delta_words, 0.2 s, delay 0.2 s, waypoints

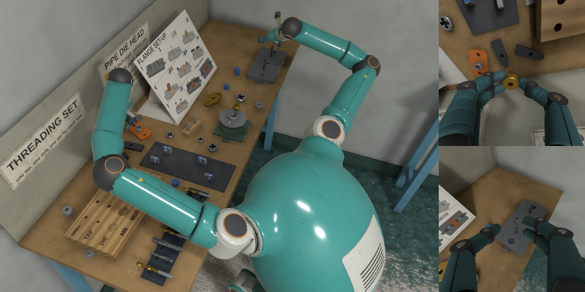R 208 772 1295, -19 64 74, 97 0 25, 37, tips 0 -27 145, 12 26 146, -12 26 146. L -338 844 854, -22 96 15, -61 -2 -80, 18, tips 0 18 144, 12 -18 146, -12 -18 146. Base. Camera 980, 0 74 67, 100 0 0

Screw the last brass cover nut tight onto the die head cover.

R right 0 tipright 1 open 1t500500501i500500500m500499500 L right 108 up 1 away 27 tipnear 1 cw 19 tipright 2 close 15t500488495i500511497m500510497 B499500500
